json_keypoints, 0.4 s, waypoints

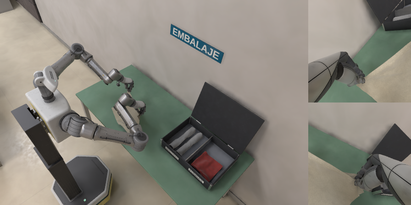R 587 -225 211, 0 0 -100, 93 -38 0, 0, tips 17 42 134, 22 55 136, 7 52 136, -11 52 131. L 687 29 198, 1 0 -100, -92 39 -1, 0, tips 17 -42 136, 23 -55 136, 6 -53 136, -11 -52 132. Base. Camera -143 -1110 1603, 47 47 -75, 72 -69 2
{"right": {"points": [587.1, -225.0, 331.5, 577.5, -221.6, 211.5, 596.0, -229.2, 211.5], "thumb": [17.1, 42.0, 134.3], "index": [22.4, 55.3, 135.8], "middle": [7.1, 51.9, 136.1], "ring": [-11.3, 51.8, 131.5]}, "left": {"points": [686.5, 28.8, 318.3, 678.2, 33.3, 198.3, 696.6, 25.5, 198.4], "thumb": [17.0, -42.1, 135.8], "index": [23.4, -54.6, 135.6], "middle": [6.4, -53.1, 136.4], "ring": [-11.4, -51.7, 131.6]}, "base": [0.0, 0.0, 0.000]}

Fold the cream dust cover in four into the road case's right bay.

{"right": {"points": [617.9, -213.5, 365.8, 608.5, -210.4, 245.8, 627.5, -216.8, 245.8], "thumb": [20.9, 71.0, 120.7], "index": [21.1, 38.2, 128.2], "middle": [5.7, 42.5, 131.1], "ring": [-11.3, 52.5, 131.5]}, "left": {"points": [700.9, 43.3, 355.4, 692.1, 47.3, 235.4, 711.0, 40.5, 235.5], "thumb": [21.3, -75.9, 120.6], "index": [20.9, -37.2, 127.5], "middle": [5.8, -42.7, 129.9], "ring": [-11.4, -52.4, 131.6]}}
